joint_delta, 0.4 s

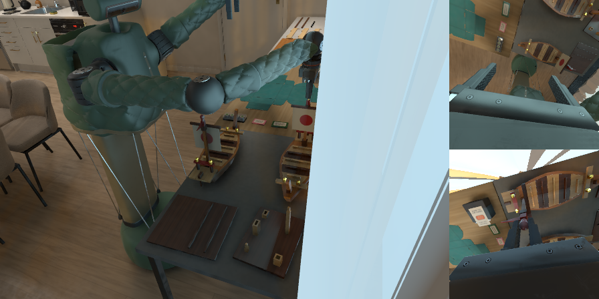R joints 96 9 -89 75 -86 93 -116, 862 148 320, 0 1 -100, 2 -100 0, 18. L joints 130 51 -88 120 -51 105 -98, 523 198 622, 0 0 -100, 14 -99 0, 110. Torso joints 696. Camera 1043 -1044 907, -36 73 -58, 92 39 -8

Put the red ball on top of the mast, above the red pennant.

R497500498502497497501483
